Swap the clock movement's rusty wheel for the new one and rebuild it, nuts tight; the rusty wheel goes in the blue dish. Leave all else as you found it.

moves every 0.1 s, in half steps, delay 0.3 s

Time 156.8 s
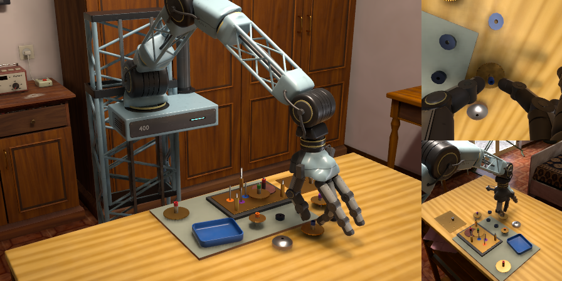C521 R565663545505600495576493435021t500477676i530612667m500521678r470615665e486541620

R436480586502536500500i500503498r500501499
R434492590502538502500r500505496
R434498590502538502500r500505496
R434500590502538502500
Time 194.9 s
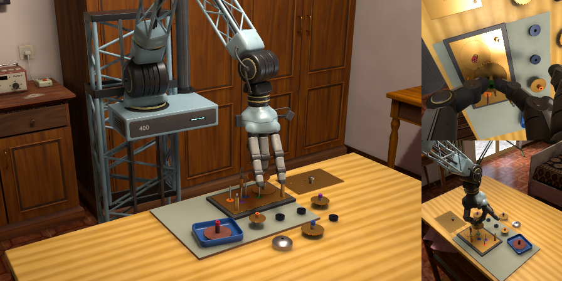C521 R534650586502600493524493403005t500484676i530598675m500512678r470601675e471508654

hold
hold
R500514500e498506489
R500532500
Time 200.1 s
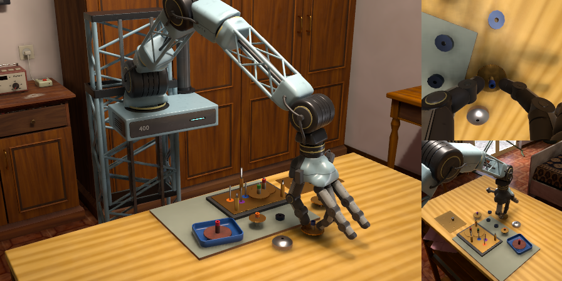C521 R565668544505600495575493434022t500476676i530625657m500522678r470622659e486545616

Rt500505500m500495500
R500500500500496500500t500505500m500495500
Rt500505500m500495500
R500500500500496500500t500502499m500496498
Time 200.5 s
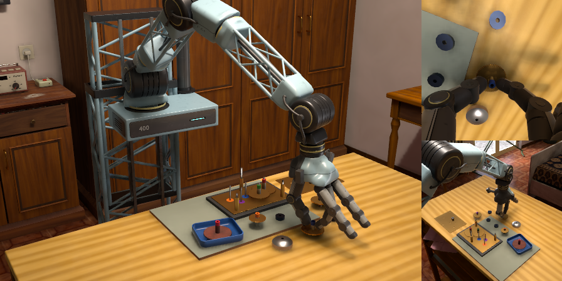C521 R565668544505600496577493436011t500481676i530625657m500516678r470621660e486545616

Rt500506497i500497502m500490495r500501499
Rt500509495i500493506m500484492r500497503
Rt500510495i500492506m500484493r500493505
Rt500510496i500492506r500492506
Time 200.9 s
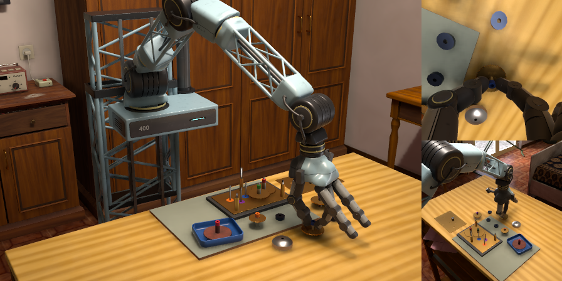C521 R565668544505600496578493438007t500484676i530624657m500514679r470621660e486545616

Ri500492506r500492506
R498486500i500492505r500492505
R498464500i500492505r500493504
R490436508i500492505r500496502
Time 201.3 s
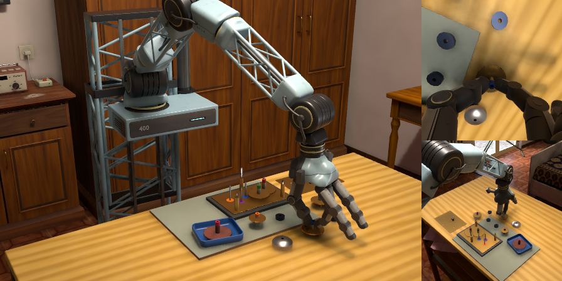C521 R565668544505600496578493438005t500485675i530615665m500513678r470613666e486545616

R480414523i500492505r500494503
R460414542i500492505r500493504
R440434563i500492504
R426464578r500495502
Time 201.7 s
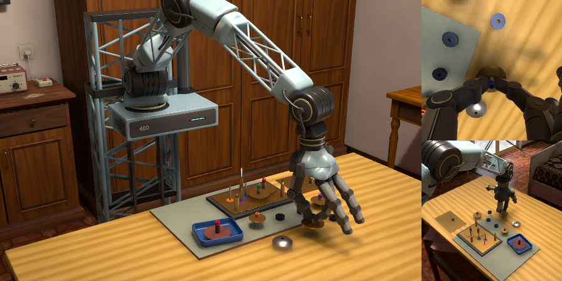C521 R565662545505600496578493438005t500485675i530607670m500513678r470606671e485542618

R420484588
R416494589i500497501r500497501
R416500589e443440559
R416500587
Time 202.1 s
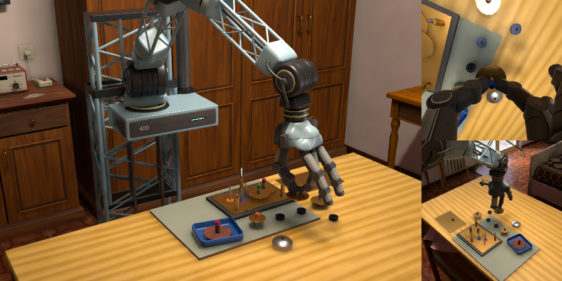C521 R554648556505600495578493438005t500485675i530597675m500513678r470599675e475526629

R416502587502502500500
R426504578
R440510565
R461512540
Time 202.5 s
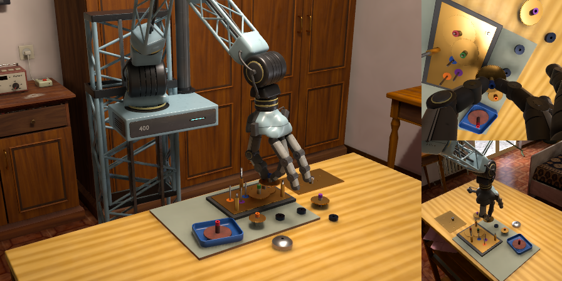C521 R537648573506600495578492438005t500485675i530595676m500513678r470596676e464513641

R482508519
hold
R500500500
hold
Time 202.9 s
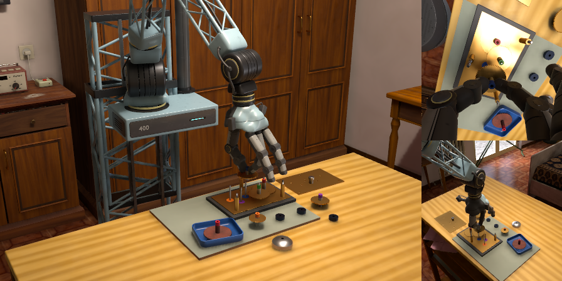C521 R524650587506600495578492437005t500485675i530594676m500513678r470596676e458506652

hold
R500506500
R500514500
R500518500
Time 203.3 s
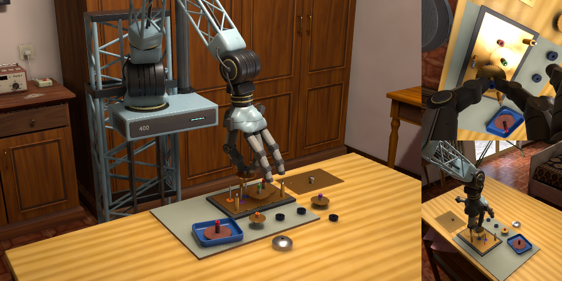C521 R524650587506600496578493437005t500485675i530594676m500513678r470596676e458506652

R500514500
R500508502
hold
hold
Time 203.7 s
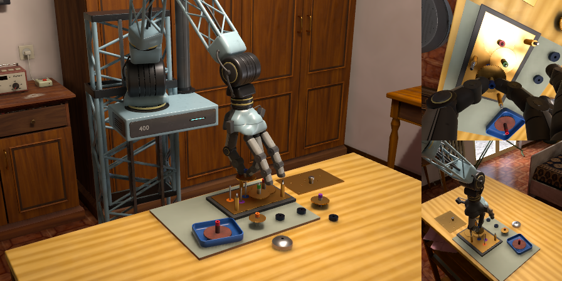C521 R524652587506600496578493437005t500485675i530594676m500513678r470596676e458507650

hold
R500516500
R500532500
R500542500
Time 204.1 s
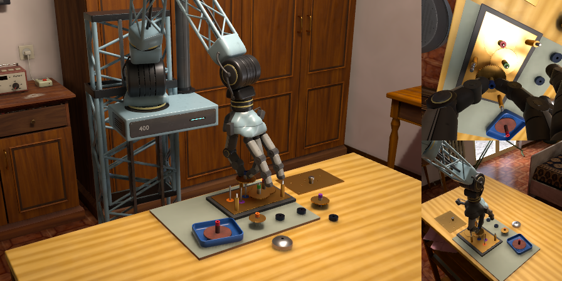C521 R524653587505600496578493437005t500485675i530594676m500513678r470596676e459508650

R500538500
R500530500
R500524500
R500512500
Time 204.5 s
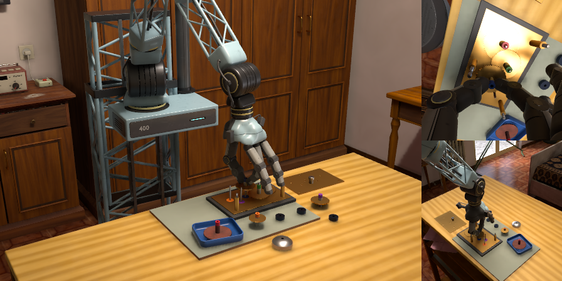C521 R524659587505600496578493437005t500485675i530594676m500513678r470596676e460509647

hold
hold
hold
Rt500505498m500492497r500499500
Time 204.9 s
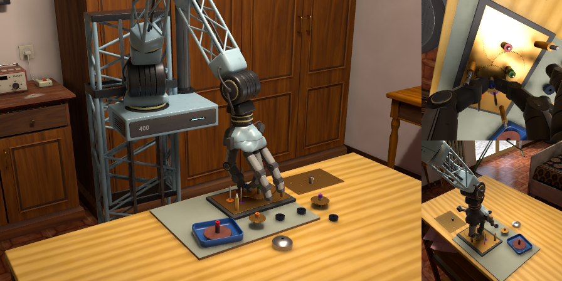C521 R524663587506600496578493437005t500485675i530594676m500513678r470596676e462511644

R500500500500502500500t500501500m500499500r500499500
R500500500500504500500t500499500m500501500r500501500
R500500500500504500500t500499500r500501500
R500500500500504500500t500499500m500501500
R500498500t500499500
R500490500t500495500i500502499m500505500r500502499
R500478500t500493500i500515492m500506500r500515492
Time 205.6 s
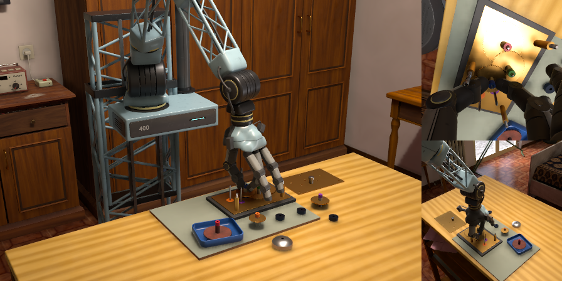C521 R524663587505600496576493436009t500483676i530594676m500515678r470596676e462511644

R500468500t500495500i500517491r500517490
R504462501i500517490r500516490
R525456498500506500500i500515489r500514489
R550452492502512502500i500513490r500512491
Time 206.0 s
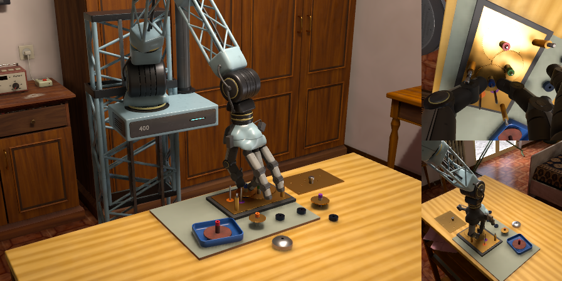C521 R524661587505600496576493435018t500478676i530602673m500520678r470604672e461510647

R583466490502518502500i500510492r500509493
R604486488502524502500
R616500488502528500500r500501499
R618502488502528500500e570540470
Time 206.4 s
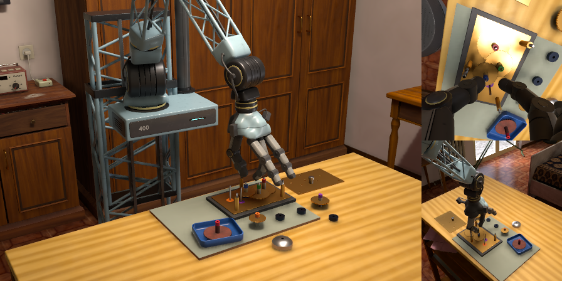C521 R529653587505600495573493432021t500477676i530619662m500521678r470620661e462508649

R616502488502526500500r500501499e570542472
R614504487502526502500r500502498e573546474
R610518489500526500500
R597536490500524500500
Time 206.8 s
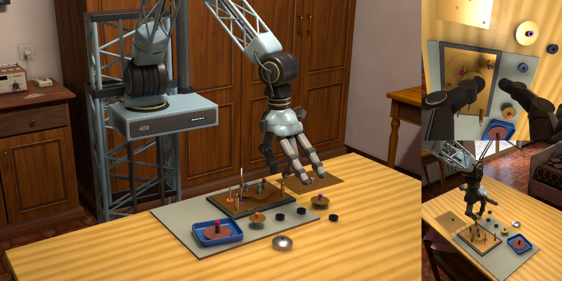C521 R551651584503600496560495420021t500477676i530624657m500521678r470623659e475515645

R564552493500516500500r500503497
R531556495
R508538499
hold
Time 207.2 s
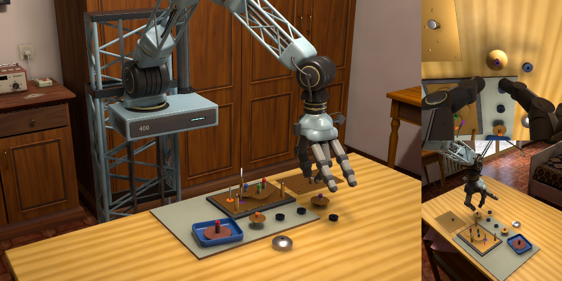C521 R572654582501600497545497411021t500477676i530624657m500521678r470622659e490525640

hold
hold
R498500500
hold
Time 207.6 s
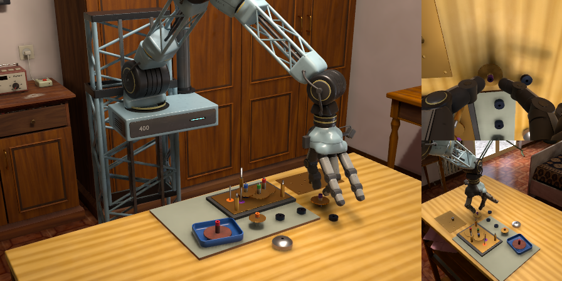C521 R577662582501600497542497409021t500477676i530624657m500521678r470622659e496530637

R498502500
R498510502500506500500
R498520502500510500500
R498524502
R498522502
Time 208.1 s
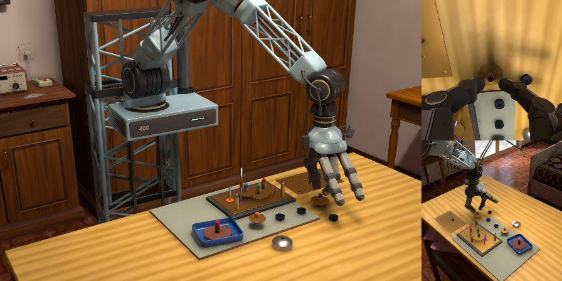C521 R577662582501600497542496409021t500477676i530624657m500521678r470622659e495530637

R500514502
hold
hold
hold
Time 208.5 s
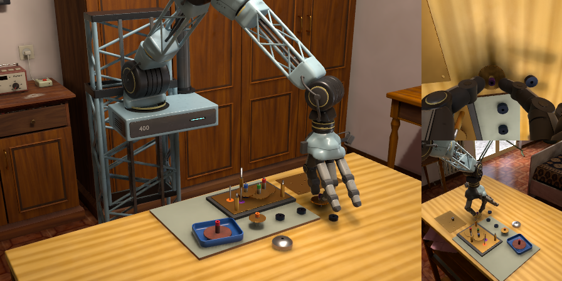C521 R576667582501600497538497408021t500477676i530624657m500521678r470622659e497531636

Rt500502500m500498500r500502498
R500498500500498500500t500505500m500495500
Rm500495500
R500500498500496500500t500505500m500495500
R500500500t500505500m500495500
R500500500500496500500t500505500m500495500
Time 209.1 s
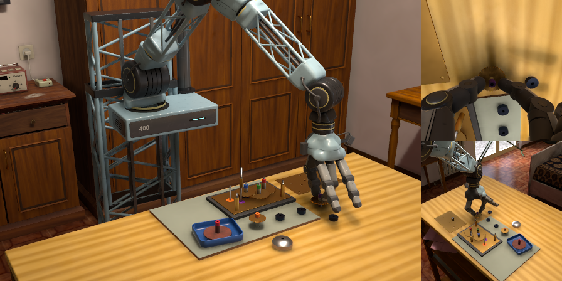C521 R576667582501600497539496408018t500478676i530624657m500520678r470622660e497531636

Rt500505500m500494500
R498500500500496500500t500503499i500500501m500494498
Rt500506497i500494505m500489495r500499500
Rt500509495i500493506m500484492r500495504
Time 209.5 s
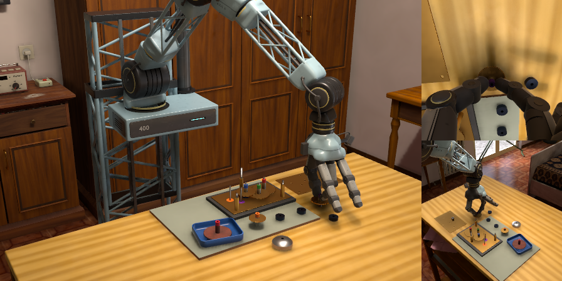C521 R576667582501600497541497409008t500483676i530624657m500515679r470621660e497531636

Ri500490508m500486493r500492506
Rt500510496i500494505m500485493r500494505
Ri500496503r500496503
R500488500i500498502r500499501
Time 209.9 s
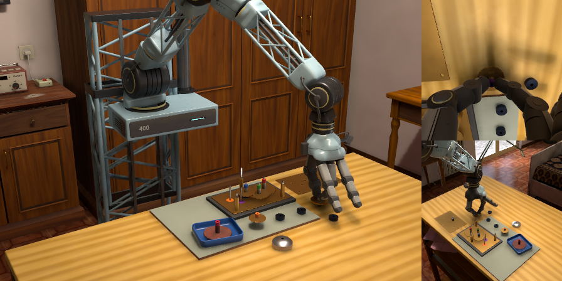C521 R576667582501600497542497409006t500484676i530617663m500513678r470617664e497531636

R500468500
R490440498
R474416498
R448416497i500499500r500499501
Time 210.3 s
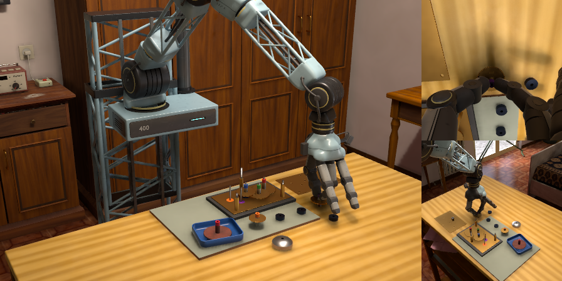C521 R576666582501600497542497409005t500485675i530610669m500513678r470610669e497531636

R419432496
R399460495
R390480493
R385494494
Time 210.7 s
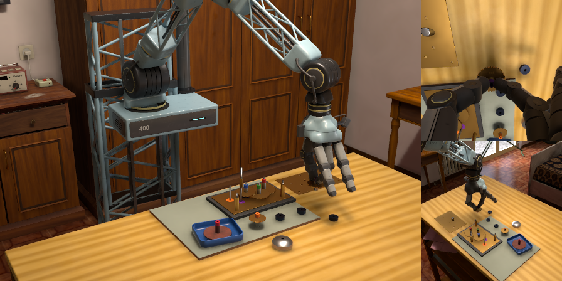C521 R569651582501600496542496409005t500485675i530606672m500513678r470609670e486521643

R383500496
R383500494500502500500e436470515
R385502494
R397506494
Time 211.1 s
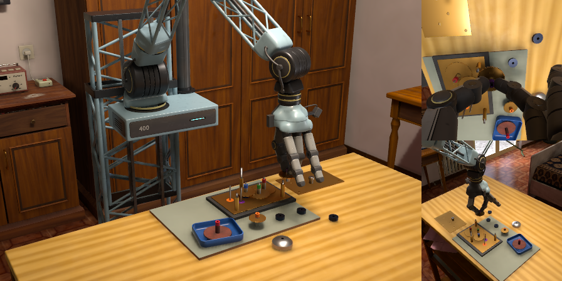C521 R550647581502600496542496409005t500485675i530601674m500513678r470606671e477514646

R417510496
R448510497
R476506500
hold
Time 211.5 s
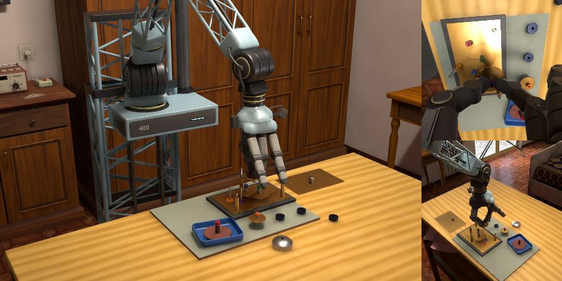C521 R528648579502600496541496409005t500485675i530601674m500513678r470606671e465509650

hold
R500500500
hold
R502506498
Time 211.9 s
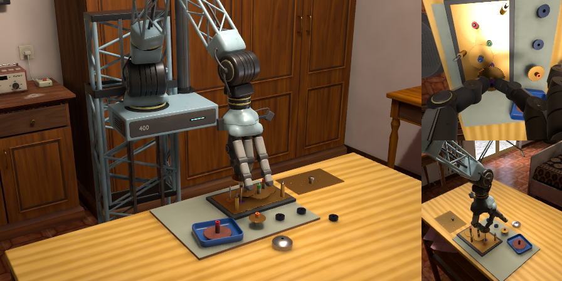C521 R521649579502600497541496409005t500485675i530601674m500513678r470606671e462508650

R502512498
R502518500
R500516500
hold
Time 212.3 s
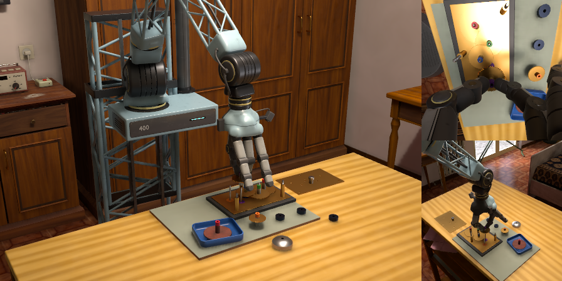C521 R521650579502600497541496409005t500485675i530601674m500513678r470606671e462508650

R500502500
hold
hold
hold
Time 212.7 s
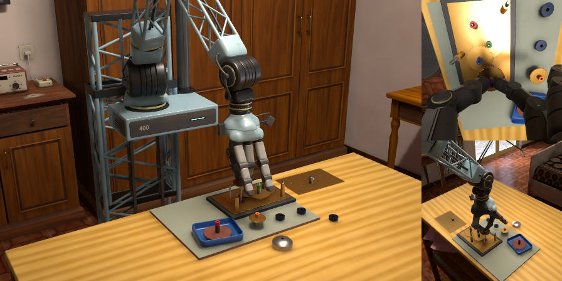C521 R521652579501600497541496409005t500485675i530601674m500513678r470606671e463509648

R500516500
R500530500
R500542500
R500540500
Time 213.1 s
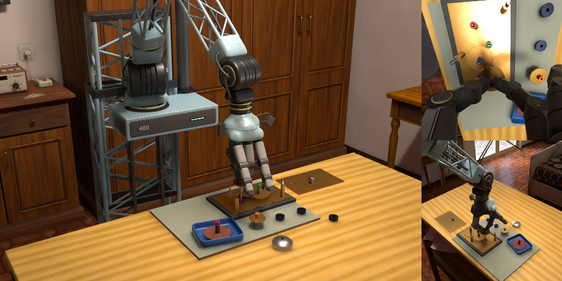C521 R521653579502600497541496409005t500485675i530601674m500513678r470606671e463509648

R500532500
R500522500
R500512500
hold
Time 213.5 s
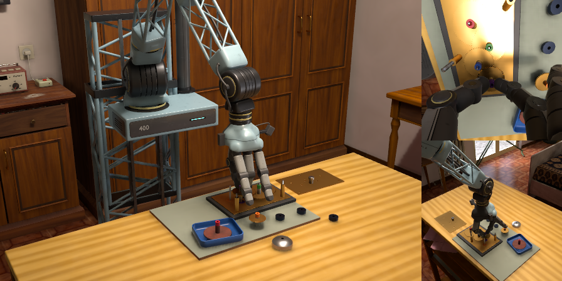C521 R521660579501600497541497409005t500485675i530601674m500513678r470606671e465512645

hold
R500500500500502500500t500508498i500505497m500488496r500501499
Rt500503499i500502499m500496499
R500500500500504500500t500499500i500501500m500501500r500501500
hold
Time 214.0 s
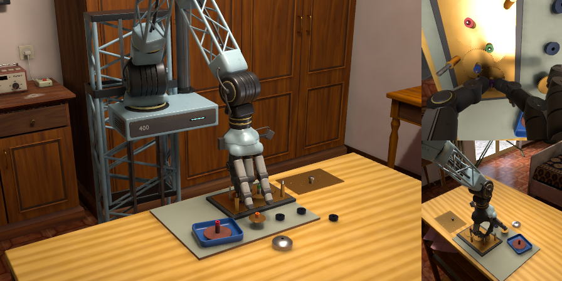C521 R521662579502600497541496409005t500484675i530601674m500513678r470606671e466513643

R500502500500504500500i500499500
R500500500t500499500i500499501m500501500
R500492500t500497500i500503499m500503500r500504498
R500482500t500492500i500510494m500508500r500508494
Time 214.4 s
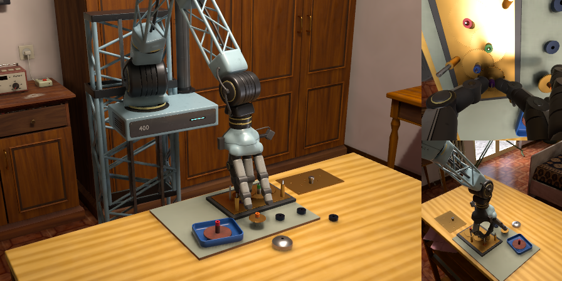C521 R521662579501600497539496408008t500483676i530602674m500515678r470605672e466513643

R500472500t500490500i500511493m500510500r500513491
R501470496t500493500i500515489m500507500r500512491
R509468473502508500500t500496500i500510493r500510492
R517468446502520500500r500506495
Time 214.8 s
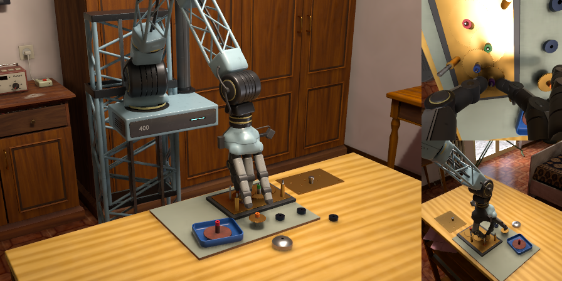C521 R521660579501600497538496408018t500479676i530607671m500519678r470611668e465511645

R526478419502530500500i500506495r500503497
R531492406502536500500i500507494r500504497
R532508400502538500500
R533520406502536500500e535558437
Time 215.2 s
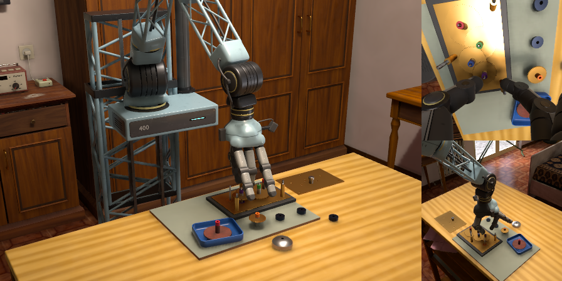C521 R523654574501600497533497406028t500473676i530617663m500524678r470621660e466512645

R522532433502526500500e528552446
R513538460500516500500i500501499e519538463
R505528483
hold
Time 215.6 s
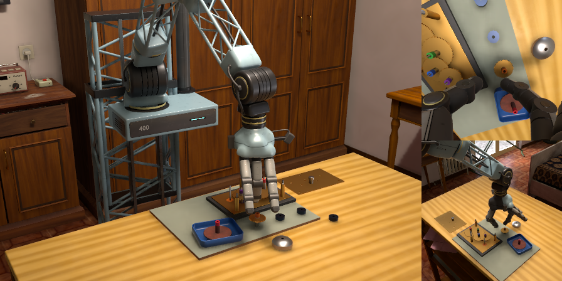C521 R529655555500600499508499400028t500473676i530624658m500525678r470624657e473521633

hold
hold
Ri500502498
R500502502
